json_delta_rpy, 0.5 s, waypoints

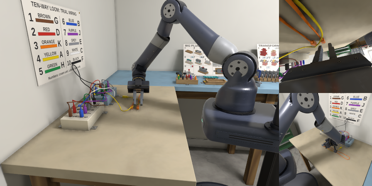R 477 30 32, -25 74 -62, -95 -31 1, 21. Base. Camera 193 771 349, 33 -89 -32, -94 -35 -1

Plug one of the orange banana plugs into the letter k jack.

{"arm": {"position": {"x": 2.8, "y": -8.8, "z": -14.8}, "rotation": {"roll": 0.0, "pitch": 0.0, "yaw": -0.1}}, "base": {"forward": -0.1, "left": 0.0, "turn_left": 0.0}}
